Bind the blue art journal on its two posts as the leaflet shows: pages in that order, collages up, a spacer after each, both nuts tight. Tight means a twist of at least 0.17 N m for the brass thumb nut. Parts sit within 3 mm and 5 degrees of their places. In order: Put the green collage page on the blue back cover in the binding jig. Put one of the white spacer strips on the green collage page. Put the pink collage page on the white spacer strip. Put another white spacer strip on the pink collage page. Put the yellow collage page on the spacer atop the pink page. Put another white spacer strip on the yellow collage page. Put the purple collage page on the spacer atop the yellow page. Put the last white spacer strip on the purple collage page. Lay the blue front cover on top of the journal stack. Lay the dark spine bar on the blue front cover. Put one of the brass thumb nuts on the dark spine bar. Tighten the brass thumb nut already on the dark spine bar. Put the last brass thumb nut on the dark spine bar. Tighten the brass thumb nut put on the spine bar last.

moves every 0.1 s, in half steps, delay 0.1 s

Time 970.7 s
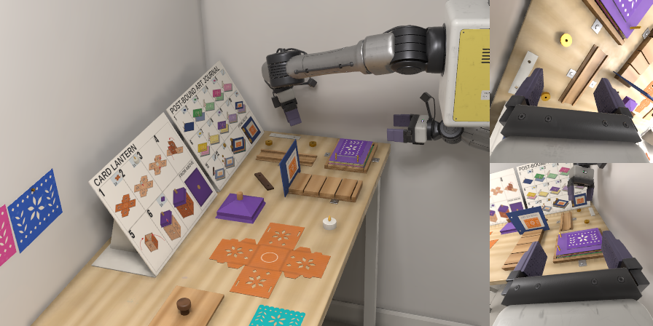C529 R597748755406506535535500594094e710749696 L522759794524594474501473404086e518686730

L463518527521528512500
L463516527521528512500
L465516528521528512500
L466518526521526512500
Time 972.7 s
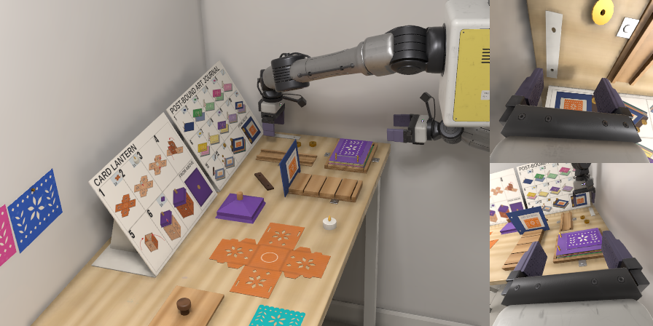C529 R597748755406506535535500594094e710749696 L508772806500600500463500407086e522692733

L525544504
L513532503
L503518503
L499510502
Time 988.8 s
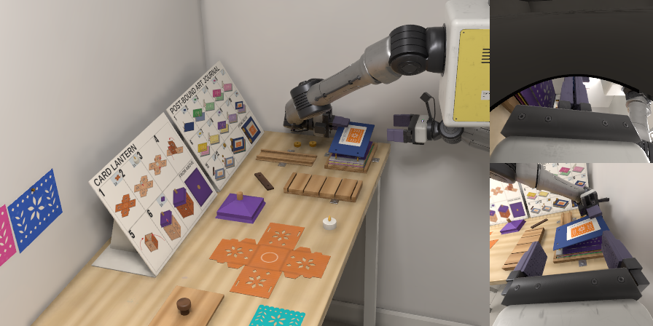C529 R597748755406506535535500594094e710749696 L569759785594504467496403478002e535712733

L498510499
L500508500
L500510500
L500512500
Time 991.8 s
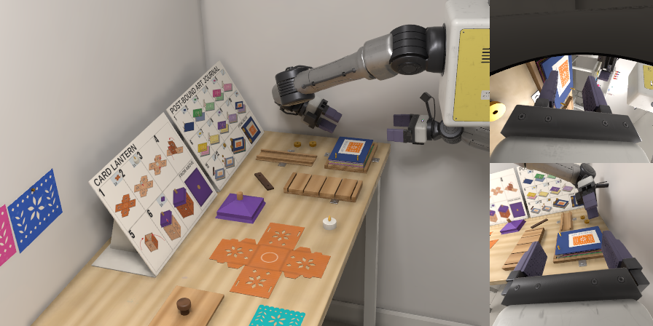C529 R597748755406506535535500594094e710749696 L559757787582549470537415461043e520696728

L469498475519528508500
L464504471520532504500
L463506470520532504500
L461506471519532502500
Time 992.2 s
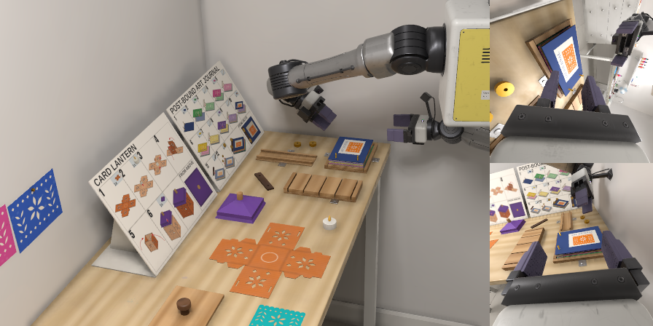C529 R597748755406506535535500594094e710749696 L551757782571559463532425442040e517692726

L463506473519532502500
L463508473520532504500
L464508471520532504500
L461508471519532502500
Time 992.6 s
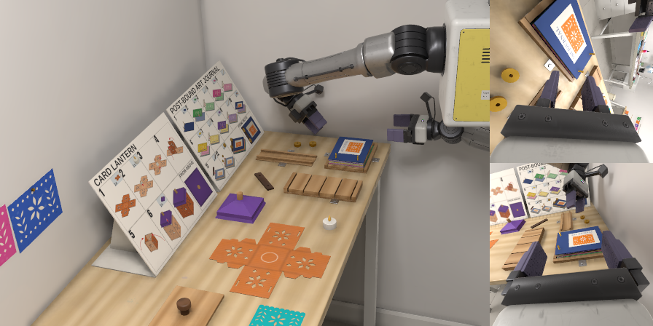C529 R597748755406506535535500594094e710749696 L543758776560567456517436425040e514690723

L463506473519532502500
L464506474520532504500
L463506473520532504500
L460508473519532502500
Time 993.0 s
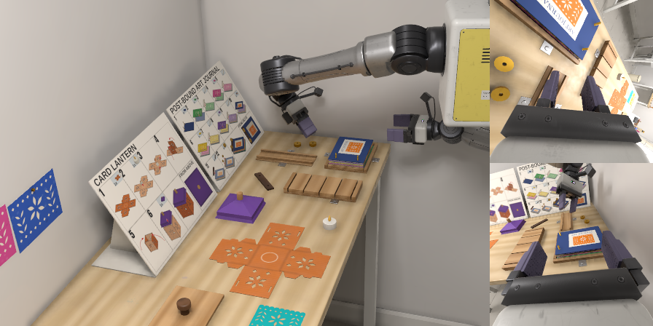C529 R597748755406506535535500594094e710749696 L535760770548575454498448414040e511686718

L462508474519532502500
L464506474520532504500
L463506476520532504500
L462506474520532504500
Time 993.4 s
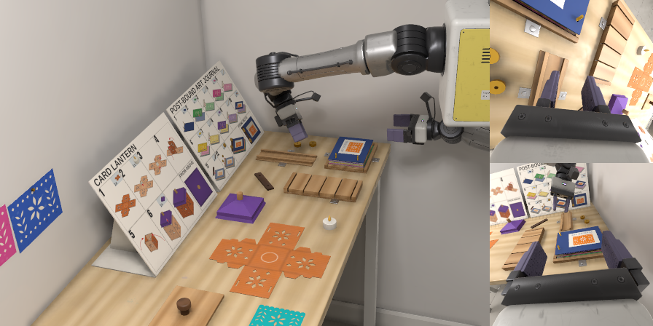C529 R597748755406506535535500594094e710749696 L527761764535583456477461411040e508681713

L462506474517532504500
L463506476519532502500
L463508476520532504500
L463506476520532504500
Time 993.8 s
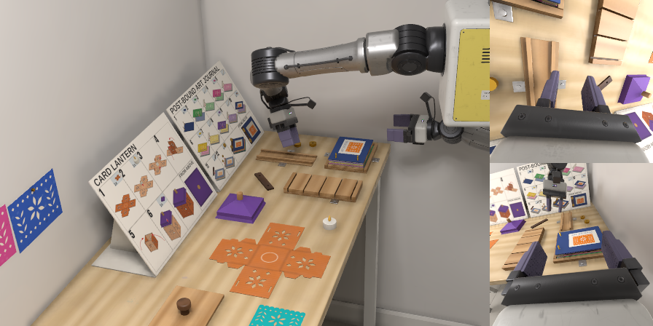C529 R597748755406506535535500594094e710749696 L518763758522589461456474414040e505675708

L463506476519532502500
L463506476519532502500
L465506477520532504500
L465506477520530504500
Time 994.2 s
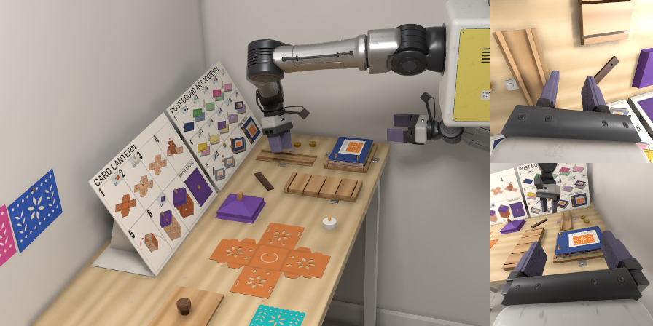C529 R597748755406506535535500594094e710749696 L510764753512595471436485425040e503667703

L463506476520530504500
L463506476520532501500
L465504477520532501500
L464504478520532504500
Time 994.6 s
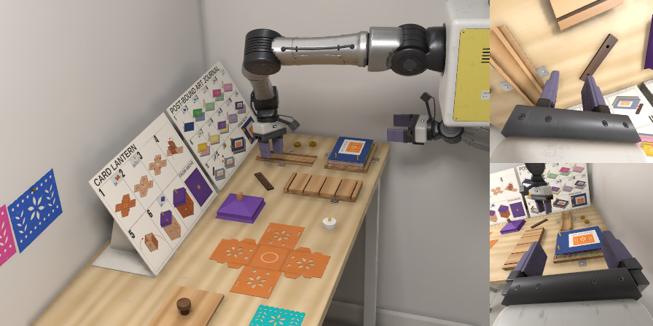C529 R597748755406506535535500594094e710749696 L502765748505599484420494440040e502659699

L466506478520532504500
L468506479519528502500
L475510483513522503500
L485518490507514501500
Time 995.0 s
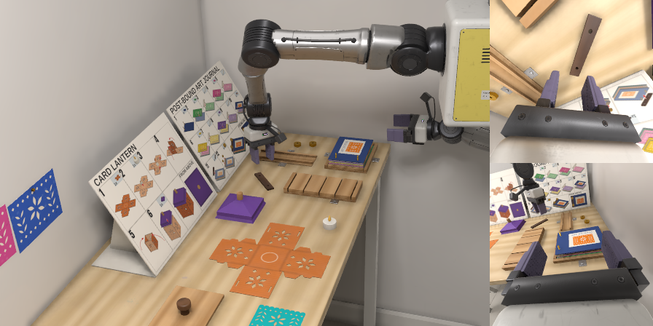C529 R597748755406506535535500594094e710749696 L495767743500600497409499459040e501654697

L494520498504506501500
hold
L500502500500500500500
hold
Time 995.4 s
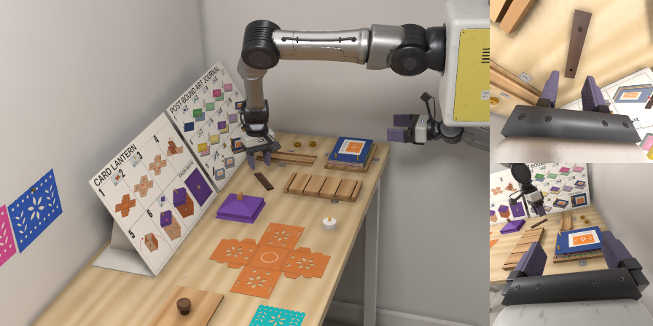C529 R597748755406506535535500594094e710749696 L494770743500600500407500464040e501656697

hold
hold
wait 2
L507514485500500500496
L514528470
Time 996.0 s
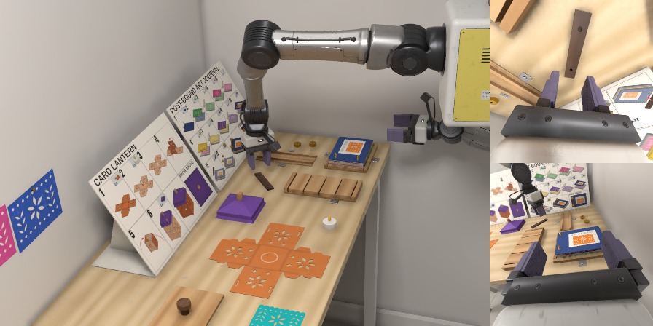C529 R597748755406506535535500594094e710749696 L494770742500600500407500463040e501656697

L516540464
L514542467
L509534479
L502526491
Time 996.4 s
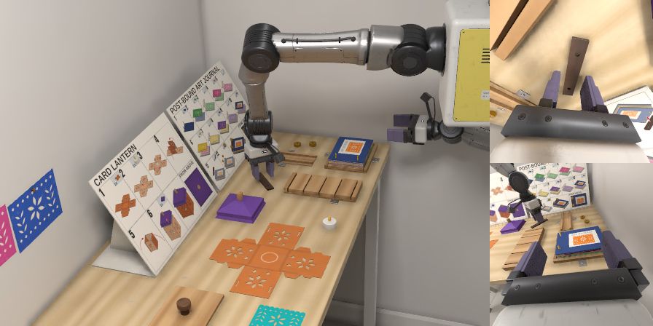C529 R597748755406506535535500594094e710749696 L497778735500600500407500464036e501660698

L498514499
hold
hold
L502500501500500500464
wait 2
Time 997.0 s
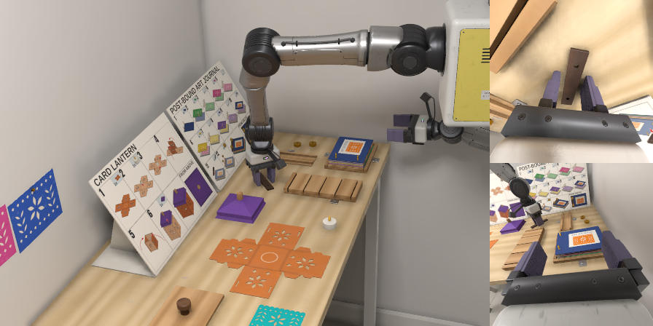C529 R597748755406506535535500594094e710749696 L497781735500600500407500463036e502661698

L500500500
hold
hold
hold
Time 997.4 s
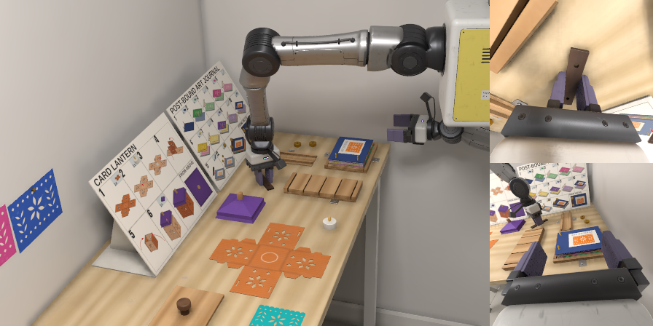C529 R597748755406506535535500594094e710749696 L497781735500600500407500463021e502661698

hold
L500496500
L503478500
L509458502500496500500
L536458513500486500500
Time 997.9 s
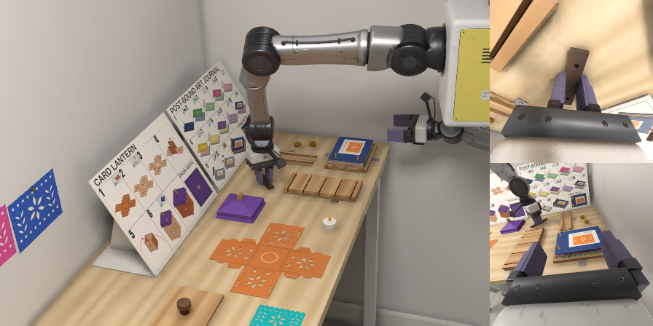C529 R597748755406506535535500594094e710749696 L498777735500600500407500463021e501657697

L568468524500474500500e499484492
L587478529500468500500e500500497
L593482531500466500500e499514502
L591486530498466499500e501524508
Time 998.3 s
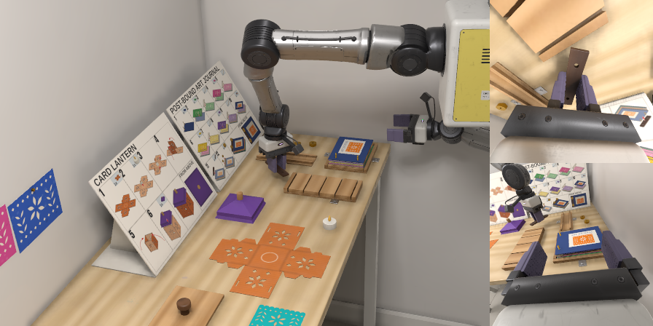C529 R597748755406506535535500594094e710749696 L513771740499600500416500446021e501657697

L592486533501464498500
L593488531501464498500
L596486531500464500500
L593486531500466500500
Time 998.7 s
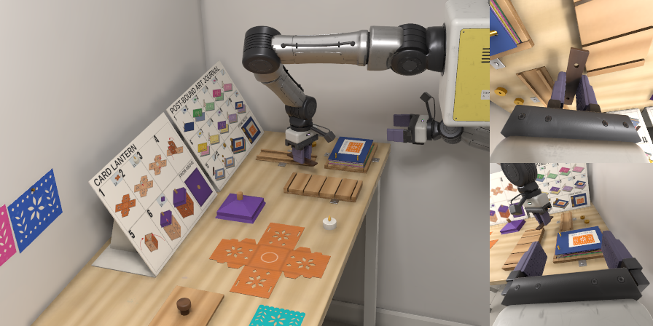C529 R597748755406506535535500594094e710749696 L533768747500600500433500425021e502663700

L593486531500466500500
L593486531498464499500
L590488529500466500500
L578494527500472500500
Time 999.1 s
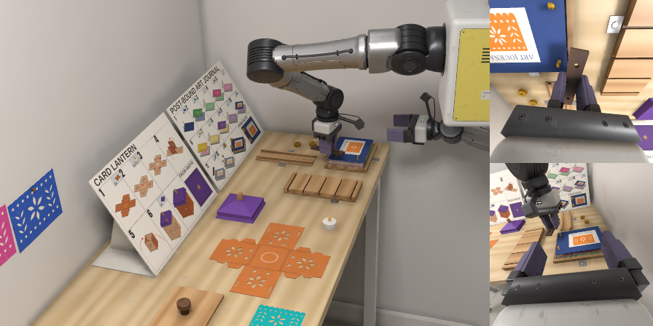C529 R597748755406506535535500594094e710749696 L553764753500600500455500411021e505674707

L562504522500480500500
L540514514501490498500
L521518506
L509512502
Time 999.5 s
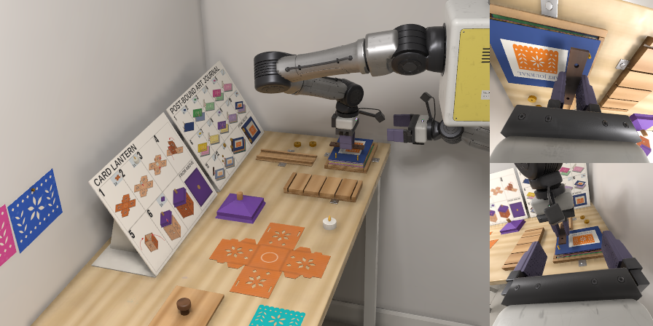C529 R597748755406506535535500594094e710749696 L565766757500600500466500406021e508683712

L503504500
hold
hold
hold
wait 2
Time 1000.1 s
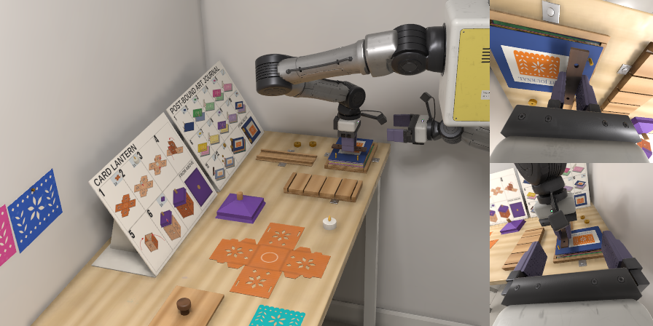C529 R597748755406506535535500594094e710749696 L566767757500600500466500406021e508683713

L493502487
L489506473
L489506473
L491504480
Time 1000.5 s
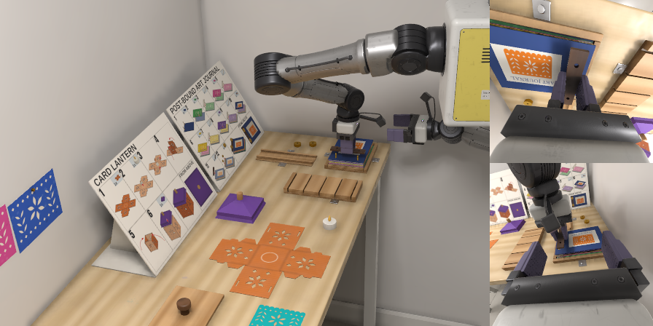C529 R597748754406506535535500594094e710749696 L564768753500600500466500406021e507681710

L496502489
L500502497
L500506500
L500510500
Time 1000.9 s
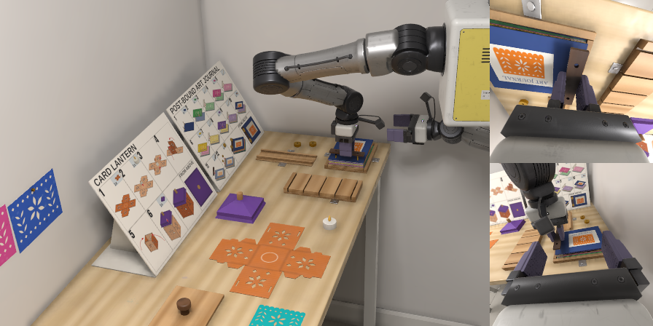C529 R597748755406506535535500594094e710749696 L563768752500600500466500406021e507681710

L500512500
L500510500
L500506500
hold
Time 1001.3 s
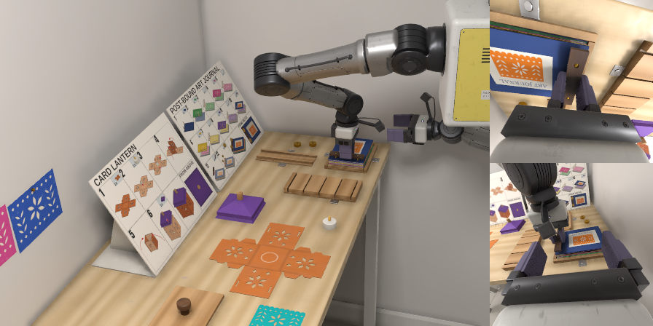C529 R597748755406506535535500594094e710749696 L563771752500600500466500406021e507682710

hold
L500508500
L500514500500500500510
L501510498500500500509
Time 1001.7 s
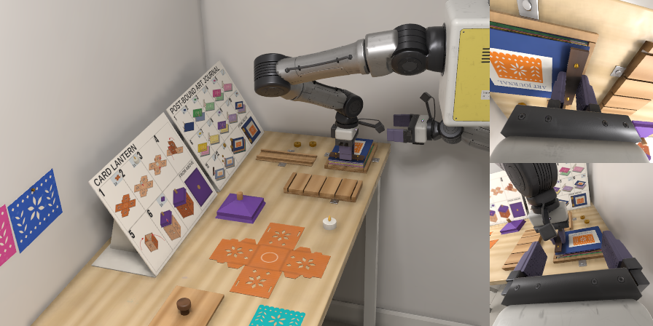C529 R597748755406506535535500594094e710749696 L563772752500600500466500406021e507683710

hold
hold
L499500502
hold
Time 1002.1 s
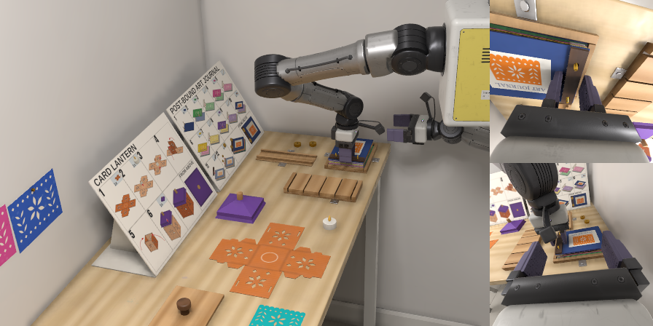C529 R597748755406506535535500594094e710749696 L563773752500600500466500406030e508683710

L499496502
L497476503
L492460514
L471470543
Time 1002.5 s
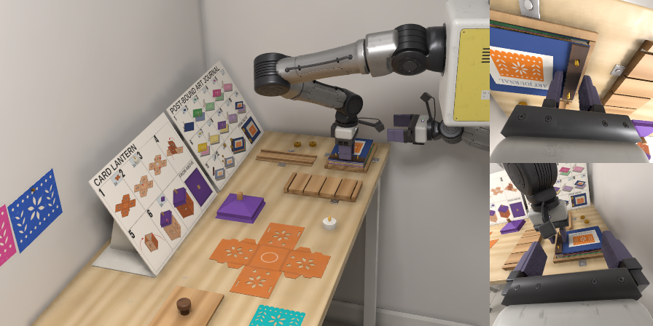C529 R597748754406506535535500594094e710749696 L563768753500600500466500406030e507681710

L450488575500500500516
L442496592
L440498593
L440500590
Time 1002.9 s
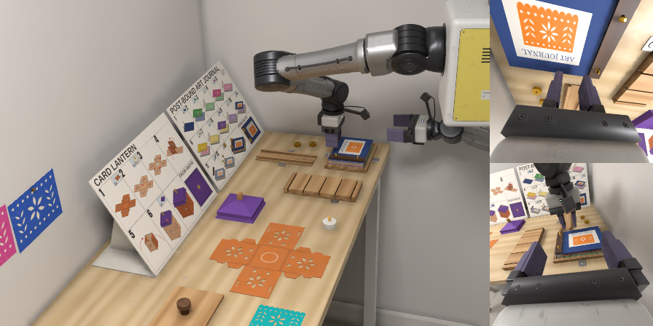C529 R597748755406506535535500594094e710749696 L551766771500600500466500406030e508681713

L440500590
L442500584
L449502577
L466510552499500502500
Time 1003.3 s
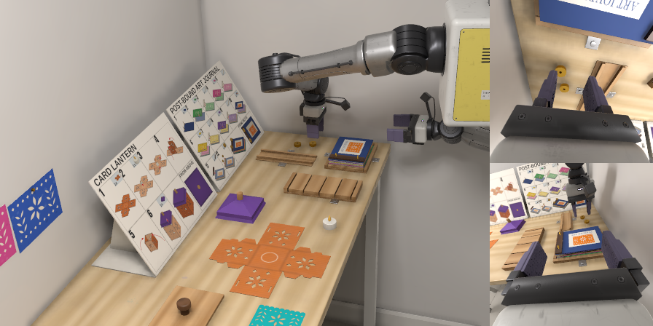C529 R597748755406506535535500594094e710749696 L538766790501600500466500406046e512686720

L484520526
L495518506
L497508500502500501500
L498500499
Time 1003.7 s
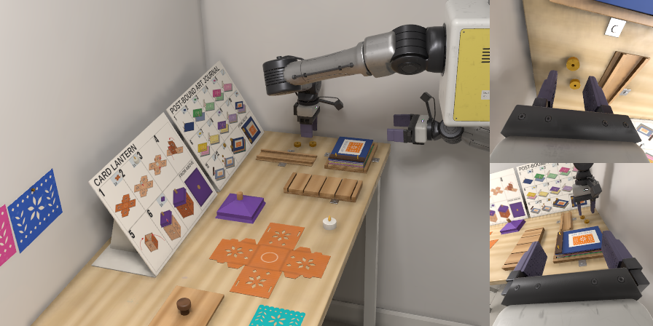C529 R597748754406506535535500594094e710749696 L536769793500600500466500406046e514689722

hold
hold
hold
hold
L507516498500500500496
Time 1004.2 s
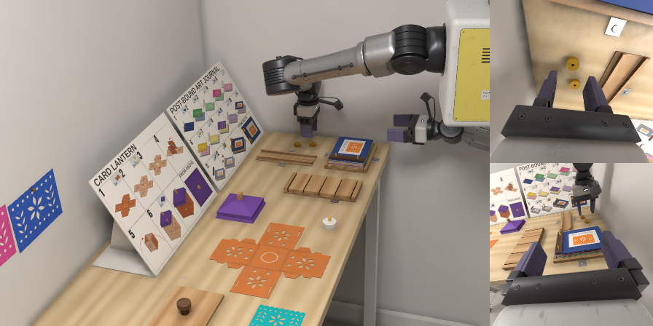C529 R597748755406506535535500594094e710749696 L536769793500600500466500406046e514689722

L514534496
L518544494
L514542496
L505534497
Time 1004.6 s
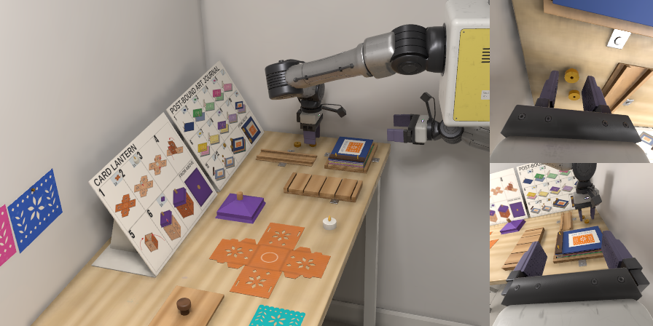C529 R597748755406506535535500594094e710749696 L539777792500600500466500406042e516693723

L501522498
L500510500
hold
hold
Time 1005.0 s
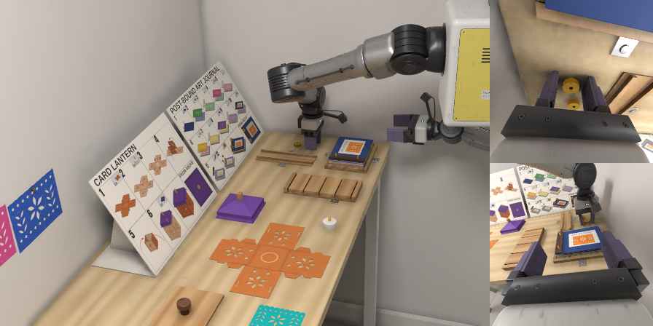C529 R597748755406506535535500594094e710749696 L539781792500600500466500406042e517695724

L500500500500500500460
L500500500500500500460
L500500500500500500460
L500500500500500500462
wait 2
